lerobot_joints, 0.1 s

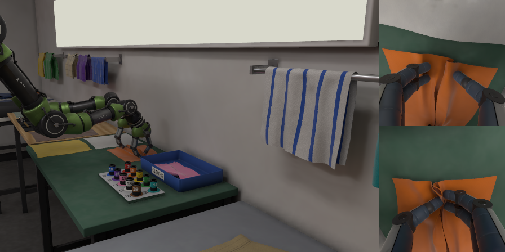R joints -14 25 74 -10 -60 -164, 674 -91 15, 0 0 -100, -100 1 0, 0, tips 0 -7 143, 12 10 144, -12 9 145. L joints -14 26 74 -10 -61 -164, 679 94 23, 0 0 -100, 100 1 0, 38, tips 0 28 145, 12 -27 146, -12 -27 146. Torso joints 647. Base. Camera 23 -1509 487, 53 82 -21, 84 -54 0
{"right_j1.pos": -14.0, "right_j2.pos": 24.9, "right_j3.pos": 74.1, "right_j4.pos": -10.4, "right_j5.pos": -60.2, "right_j6.pos": -163.7, "right_grip.pos": 0, "right_thumb_x.pos": 0.0, "right_thumb_y.pos": -6.6, "right_thumb_z.pos": 142.6, "right_index_x.pos": 11.5, "right_index_y.pos": 9.9, "right_index_z.pos": 144.4, "right_middle_x.pos": -11.5, "right_middle_y.pos": 9.2, "right_middle_z.pos": 144.9, "left_j1.pos": -13.6, "left_j2.pos": 25.8, "left_j3.pos": 74.0, "left_j4.pos": -10.4, "left_j5.pos": -61.0, "left_j6.pos": -163.7, "left_grip.pos": 30, "left_thumb_x.pos": 0.0, "left_thumb_y.pos": 27.8, "left_thumb_z.pos": 145.4, "left_index_x.pos": 11.5, "left_index_y.pos": -26.7, "left_index_z.pos": 146.1, "left_middle_x.pos": -11.5, "left_middle_y.pos": -26.9, "left_middle_z.pos": 146.5, "t1.pos": 646.6, "forward.pos": 0.0, "left.pos": 0.0, "turn_left.pos": 0.0}

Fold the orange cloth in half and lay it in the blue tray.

{"right_j1.pos": -14.0, "right_j2.pos": 24.9, "right_j3.pos": 74.0, "right_j4.pos": -10.4, "right_j5.pos": -60.1, "right_j6.pos": -163.6, "right_grip.pos": 0, "right_thumb_x.pos": 0.0, "right_thumb_y.pos": 11.4, "right_thumb_z.pos": 132.6, "right_index_x.pos": 11.5, "right_index_y.pos": -4.0, "right_index_z.pos": 138.3, "right_middle_x.pos": -11.5, "right_middle_y.pos": -6.9, "right_middle_z.pos": 138.0, "left_j1.pos": -13.6, "left_j2.pos": 26.0, "left_j3.pos": 72.8, "left_j4.pos": -10.5, "left_j5.pos": -60.0, "left_j6.pos": -163.5, "left_grip.pos": 30, "left_thumb_x.pos": 0.0, "left_thumb_y.pos": 27.9, "left_thumb_z.pos": 145.3, "left_index_x.pos": 11.5, "left_index_y.pos": -26.8, "left_index_z.pos": 146.0, "left_middle_x.pos": -11.5, "left_middle_y.pos": -26.6, "left_middle_z.pos": 146.4, "t1.pos": 646.5, "forward.pos": 0.0, "left.pos": 0.0, "turn_left.pos": 0.0}
